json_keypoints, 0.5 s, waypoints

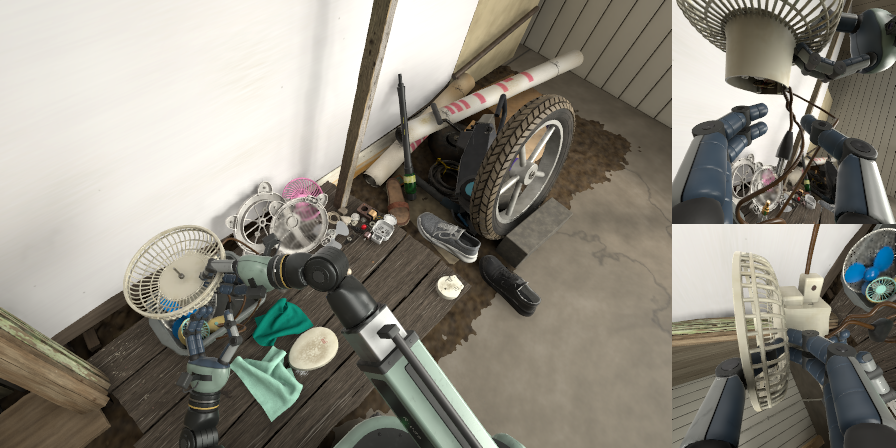R 639 -33 614, 70 55 -46, -35 -30 -89, 0, tips 0 -5 145, 12 8 146, -12 8 146. L 614 -13 504, 59 -66 47, -80 -52 29, 36, tips 0 27 146, 12 -26 147, -12 -26 147. Camera 250 83 1340, 36 -43 -82, -68 -72 8
{"right": {"points": [554.6, -98.8, 668.6, 642.1, -30.2, 622.5, 635.2, -36.2, 604.7], "thumb": [0.0, -5.1, 144.9], "index": [11.5, 8.3, 145.7], "middle": [-11.5, 8.5, 145.5]}, "left": {"points": [543.3, 66.1, 448.3, 591.7, -27.3, 512.5, 636.8, 1.9, 496.5], "thumb": [0.0, 27.2, 145.5], "index": [11.5, -25.7, 146.8], "middle": [-11.5, -26.3, 146.6]}}

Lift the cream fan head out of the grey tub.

{"right": {"points": [553.8, -99.2, 669.2, 641.7, -30.3, 624.1, 634.8, -36.2, 606.2], "thumb": [0.0, 26.1, 122.7], "index": [11.5, -20.7, 126.7], "middle": [-11.5, -14.1, 134.0]}, "left": {"points": [540.6, 39.3, 440.1, 592.4, -43.6, 515.3, 636.8, -14.4, 495.5], "thumb": [0.0, 27.6, 145.5], "index": [11.5, -26.0, 146.9], "middle": [-11.5, -26.6, 146.7]}}
